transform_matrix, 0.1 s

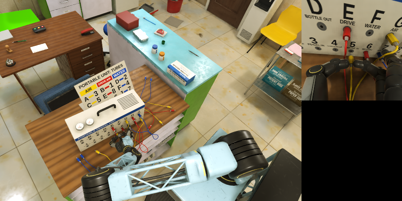R 650 99 43, 81 -25 -53, -23 -97 11, 8, tips 0 -18 158, 30 94 176, 0 13 161, -30 93 177. Base. Camera 147 449 1303, 36 -47 -80, -70 -71 9
matrix: 0.544 -0.229 0.807 0.650 -0.030 -0.967 -0.254 0.099 0.839 0.114 -0.533 0.043; gripper: 0.008; thumb: 0.000 -0.018 0.158; index: 0.030 0.094 0.176; middle: 0.000 0.013 0.161; ring: -0.030 0.093 0.177
base: 0.000 0.000 0.000

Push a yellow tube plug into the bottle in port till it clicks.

matrix: 0.544 -0.237 0.805 0.655 -0.034 -0.965 -0.261 0.098 0.838 0.115 -0.533 0.042; gripper: 0.000; thumb: 0.000 -0.011 0.154; index: 0.030 0.094 0.177; middle: 0.000 0.000 0.154; ring: -0.030 0.093 0.176
